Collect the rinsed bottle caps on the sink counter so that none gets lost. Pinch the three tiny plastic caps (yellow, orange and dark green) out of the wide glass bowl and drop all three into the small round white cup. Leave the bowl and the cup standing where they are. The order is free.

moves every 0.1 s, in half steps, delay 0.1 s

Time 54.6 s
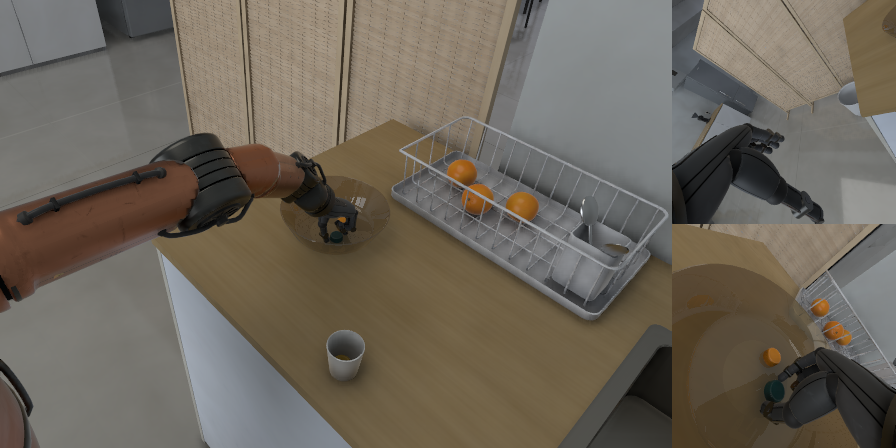C541 R508682453500600500584500555016t513519604i513559605m505537562r492534555e464596376 L368615418499600500499500400081t513510603i518411604m503411605r489410602e331515350

R500486500t501514497m500500497
R500470500t501511498i501489498r500500498
R500446496t501506499i500494499m500500497r500500498
R501426488t501504499i500496499r500500498
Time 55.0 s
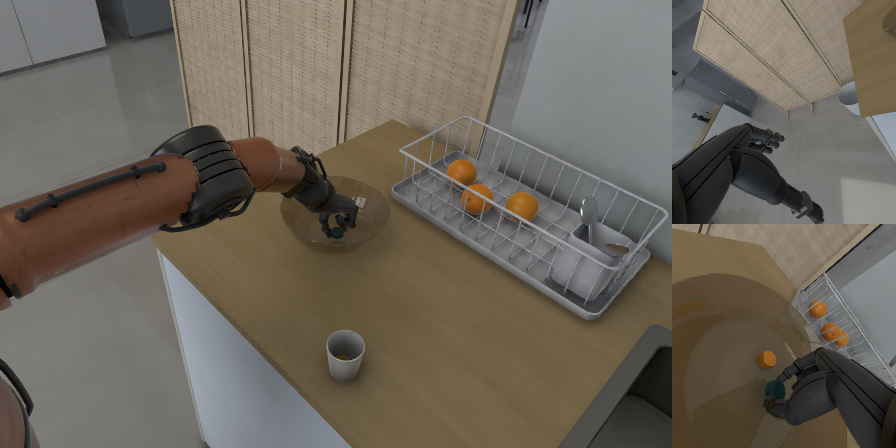C541 R507678453500600500584500555012t513522604i514557605m505537558r492534552e465593376 L368615418499600500499500400081t513510603i518411604m503411605r489410602e331515350

R502416466m500500497r500500498e529414463
R503420442t500505499r500500498e531402447
R505440419t500508499i500493499m500500498r500501498
R504466402t500510498i501491498m500501498
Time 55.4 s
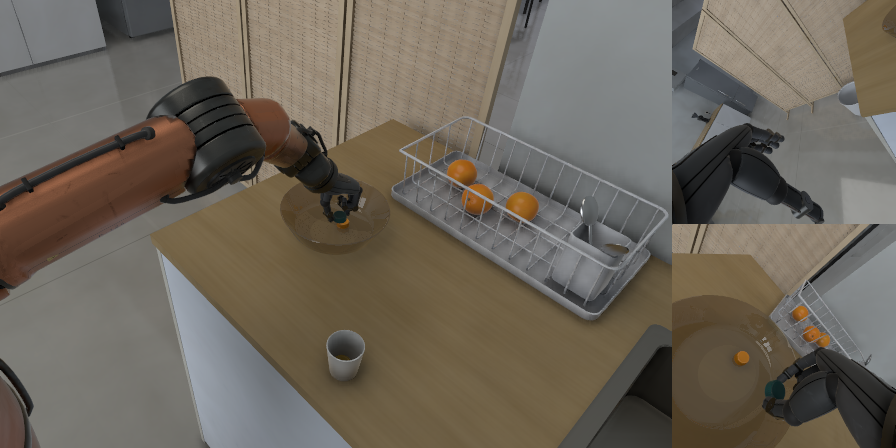C541 R508661444501600500584499555013t513522604i513557605m505537555r492534549e470575368 L368615418499600500499499400081t513510603i518411604m503411605r489410602e331515350

R504486391t500511497i501489497r500501499
R506496390t501512497i502487497r500501499
R505498388t501514496i502486496m500500499e519456430
R506498390t501512497i502488497r500501499
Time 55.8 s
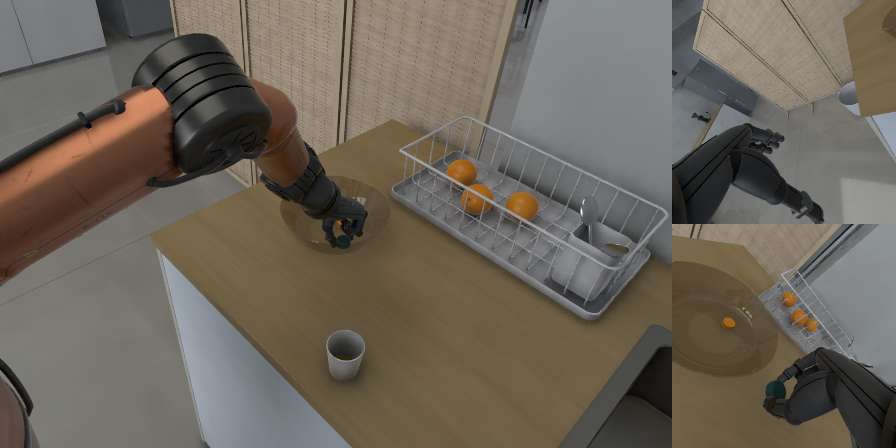C541 R509659420501600500584499555012t513523604i513557605m505538553r492535548e474559355 L368615418499600499499499400081t513510603i518411604m503411605r489410602e331515350

R506500390t501510497i501490497
R505500388t501509498i501491498
R504500391t501506499i501494499
R505504393
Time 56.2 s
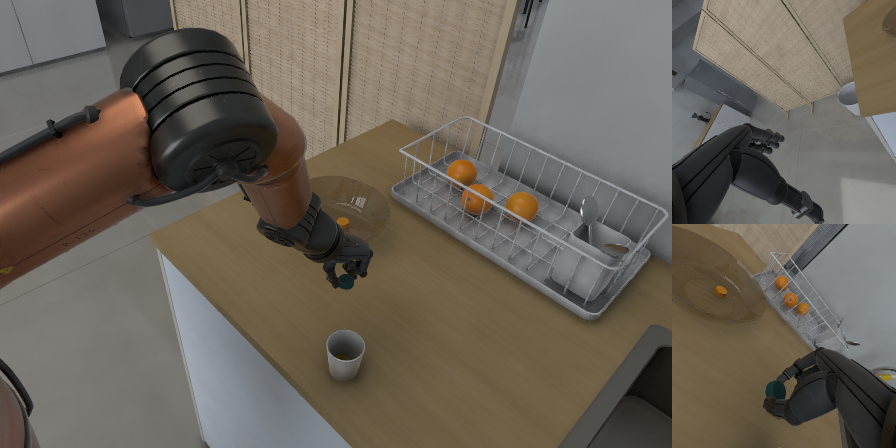C541 R511658396500600500584500555012t513522604i513557605m505538553r492536547e477552339 L368615418499600499499499400081t513510603i518411604m503411605r489410602e331515350

R504512406m500500501
R505518423i500493498
R503522448
R502520471
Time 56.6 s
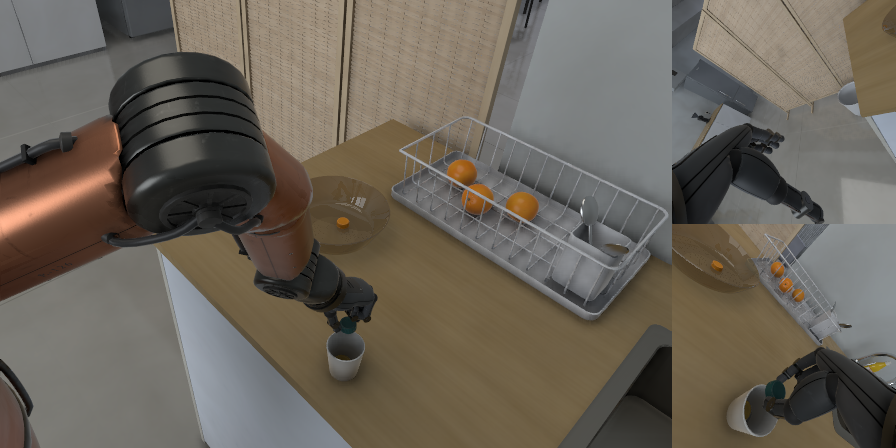C541 R511661378500600500584500555012t513522604i513557605m505538553r492536547e479550324 L368615418499600500499500400081t513510603i518411604m503411605r489410602e331515350

R501512487
R500504496
hold
hold
R498508501t500505499i501495499
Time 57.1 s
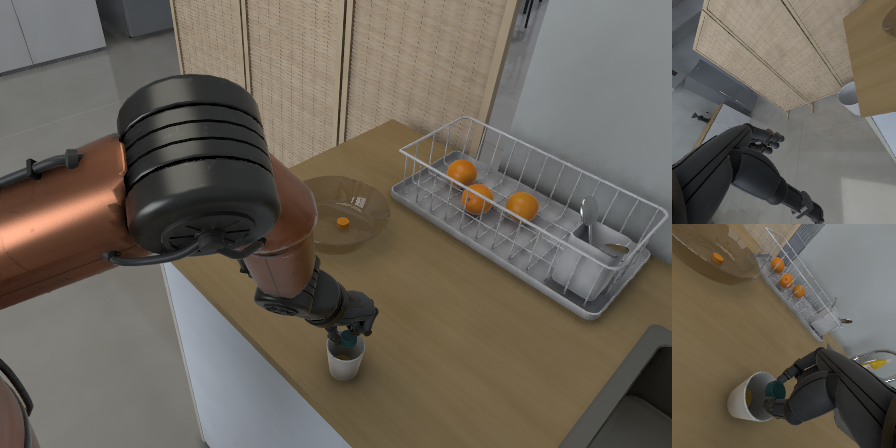C541 R512664375500600500584500555013t513522604i513557605m505538553r492536547e481552321 L368615418499600500499500400081t513510603i518411604m503411605r489410602e331515350

R496514502t500502500i500498500
R499512503t500499500i500501500
R501506502t500497500i500503500
R500502500t500496500i500504500
